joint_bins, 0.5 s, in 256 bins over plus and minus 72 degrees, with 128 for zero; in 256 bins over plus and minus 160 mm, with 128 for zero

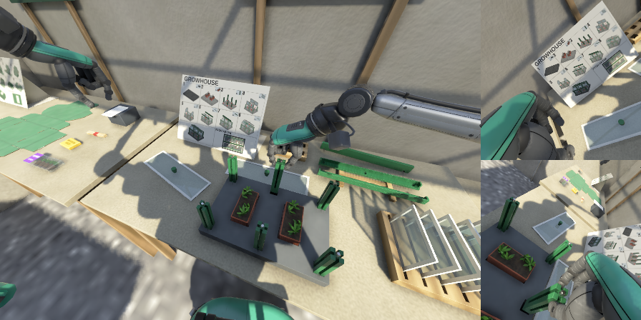R joints 99 51 -90 109 102 -54 -19, 470 -59 172, 2 0 -100, 28 96 1, 9, tips 15 29 124, 16 61 125, 7 45 63, -10 42 56, -22 42 51. L joints 66 69 -21 87 82 -91 -11, 520 440 318, 0 0 -100, -94 34 0, 19, tips 15 -23 124, 15 -70 125, 7 -44 74, -10 -40 66, -21 -39 59. Torso joints 239. Base. Head 7 37. Camera 143 10 494, 71 9 -70, 12 -99 -2

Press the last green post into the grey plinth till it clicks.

125 128 127 128 125 131 127 0 129 129 127 128 129 128 128 128 128 128 129 128 128 128 128 128 128 128 128 128 128 128 50 128 128 128 128 128 128 128 128 128 128 128 128 128 128 128 128 128 128 128 128 128
